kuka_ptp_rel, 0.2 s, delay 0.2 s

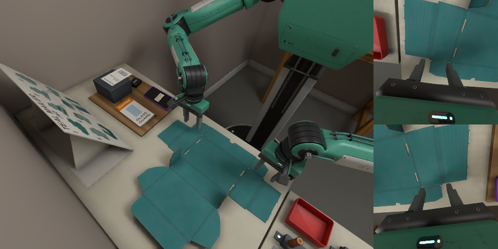R joints 46 45 -60 106 63 -90 54, 540 -223 53, 1 9 -100, -3 -100 -9, 50. L joints 55 30 -70 100 63 -90 61, 552 95 56, 0 -9 -100, -3 -100 9, 50. Torso joints 764. Base. Camera 956 38 626, -53 -36 -77, -63 78 6

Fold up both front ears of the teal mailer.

R: PTP_REL {A1 -0.05, A2 0.15, A3 0.05, A4 0.14, A5 0.07, A6 -0.01, A7 0.00}
L: PTP_REL {A1 -0.12, A2 -0.05, A3 -0.06, A4 0.24, A5 -0.11, A6 -0.04, A7 0.27}
